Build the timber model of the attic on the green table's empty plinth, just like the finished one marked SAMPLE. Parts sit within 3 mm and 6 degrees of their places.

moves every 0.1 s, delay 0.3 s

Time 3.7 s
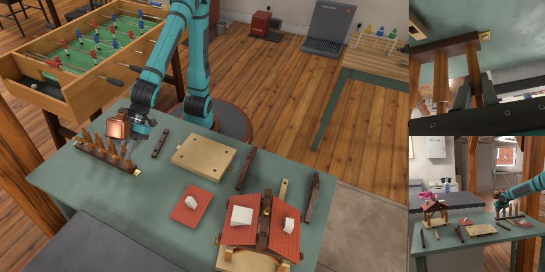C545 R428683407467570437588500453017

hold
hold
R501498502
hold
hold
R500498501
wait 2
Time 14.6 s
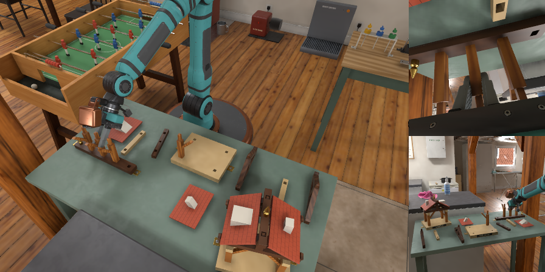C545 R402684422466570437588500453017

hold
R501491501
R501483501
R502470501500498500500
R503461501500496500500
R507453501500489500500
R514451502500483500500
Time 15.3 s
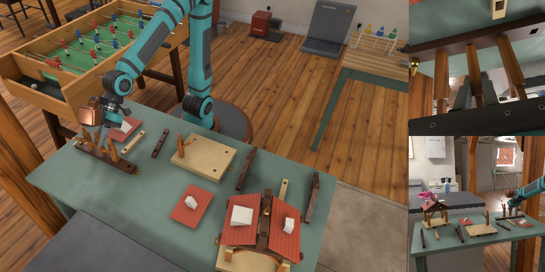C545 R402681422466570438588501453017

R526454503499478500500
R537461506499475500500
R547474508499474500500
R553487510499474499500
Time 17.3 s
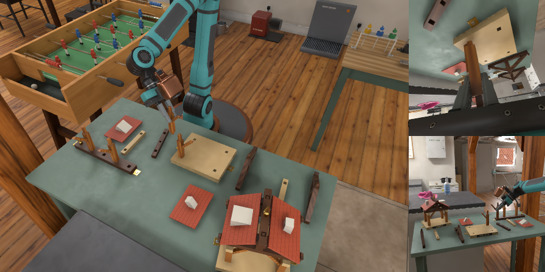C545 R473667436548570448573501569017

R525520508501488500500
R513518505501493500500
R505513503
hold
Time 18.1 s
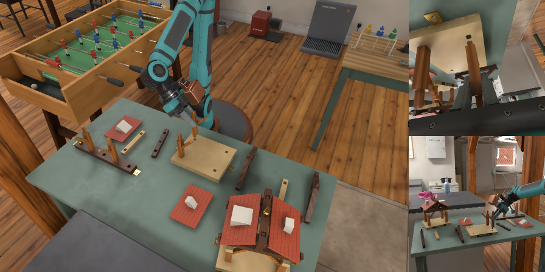C545 R492676442563570466548500588017

R500509500500499501500
R500514500
R500515500
R501514501
R500511501
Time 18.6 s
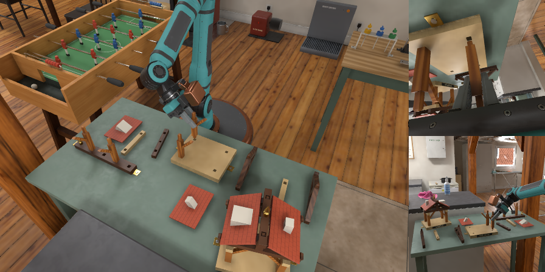C545 R492678441562570466547500588017

R500506501
hold
hold
R501501501500500500517
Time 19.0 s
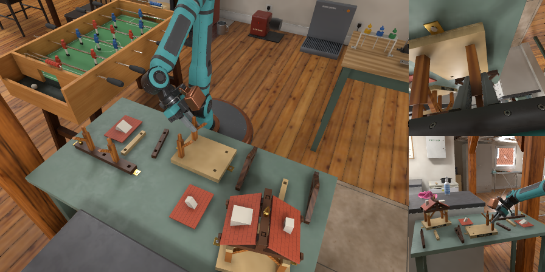C545 R492683441562571467547500588017

hold
hold
hold
R499498501
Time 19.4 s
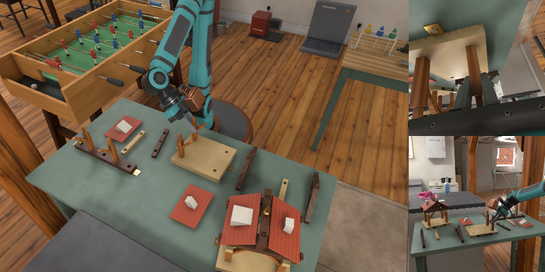C545 R492683441563570466547500588020

R496494503
R490488506
R482478511
R475471514500501500508
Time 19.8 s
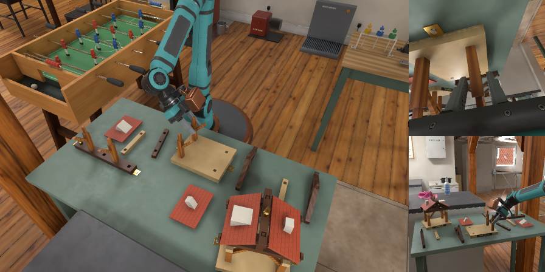C545 R492684441563570467547500588034

R468469513500505500500
R464473510500510501500
R460481505501516501500
R457488501501521501500
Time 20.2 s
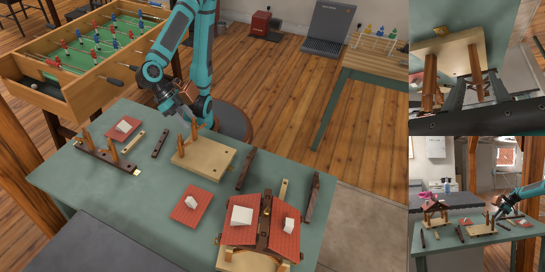C545 R485677445563570466548500588042

R455493498501523501500
R454495496501524502500
R453497495501525502500
R452498494501525502500
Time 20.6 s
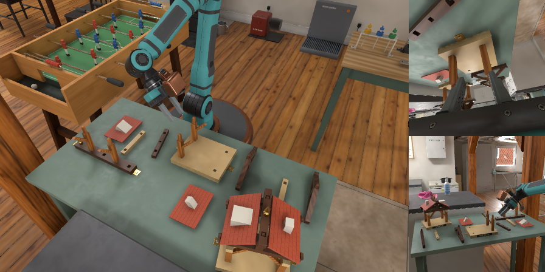C545 R472671446555571456563500578042

R452498495501525501500
R452498495501525501500
R452498495501525501500
R452499495501525502500
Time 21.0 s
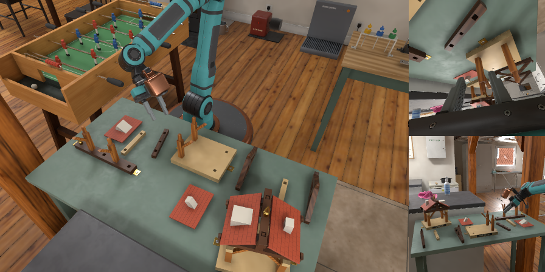C545 R455670444538572443583500555042

R451499495502525501500
R452499496502525501500
R452499496501526501500
R452499496501526501500
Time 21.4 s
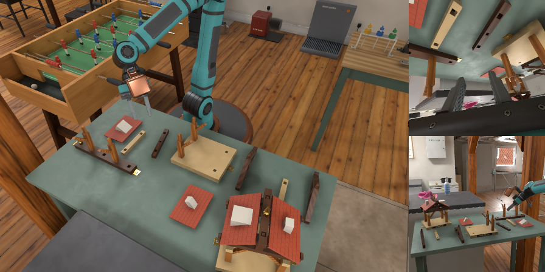C545 R441669443523573436594499533042

R452499496501525501500
R452499496501525501500
R452500497502525501500
R452500497502525500500
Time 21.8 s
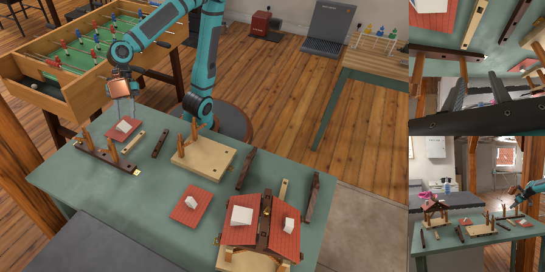C545 R425669441504575434600499505042

R453501496501525500500
R454502495501524500500
R459507493501522501500
R465510491501518501500
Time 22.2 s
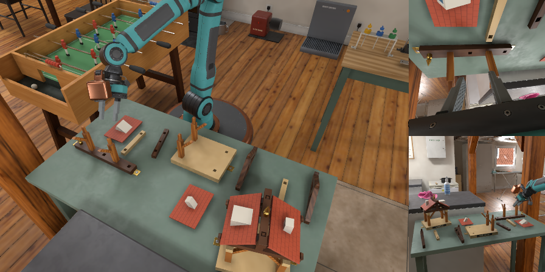C545 R409670440486576437597499478042

R476512490500512501500
R486511490
R494508494
R498504497500501500500
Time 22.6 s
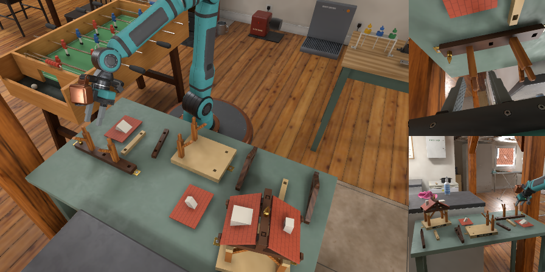C545 R395672438472577443590500455042

hold
hold
hold
R499503498
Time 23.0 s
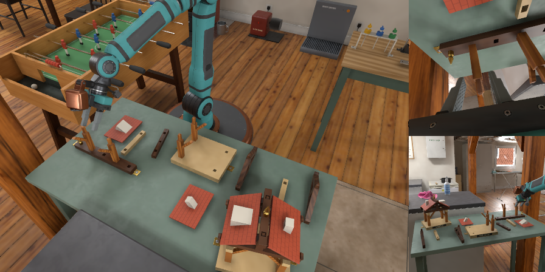C545 R393675436470577444588500452042

R497507494
R495513490
R493517487
R493518487
R494515489
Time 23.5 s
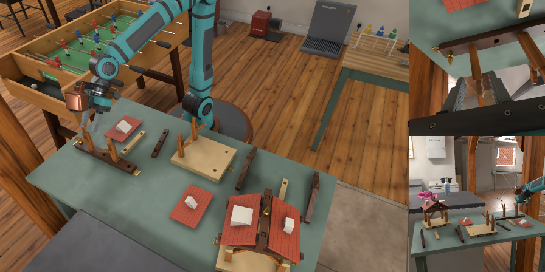C545 R392676434470577444588500452042

R496511492
R498507495
R499503497
hold
